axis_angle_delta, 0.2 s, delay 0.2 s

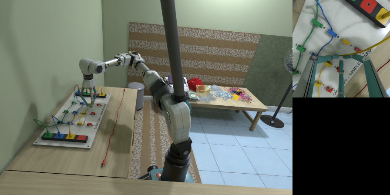R 539 -374 46, 1 0 -100, -98 21 -1, 14, tips 0 -15 199, 11 7 198, -11 6 198. Base. Camera 466 718 732, -25 -83 -49, -97 24 8

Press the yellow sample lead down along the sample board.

position: 3.2 -0.4 7.4; rotation: -0.06 -0.01 -1.00 1.0; gripper: 1.6; thumb: 0.0 0.0 0.1; index: 0.2 0.1 0.1; middle: 0.0 0.0 0.0
base: 0.0 0.0 0.0
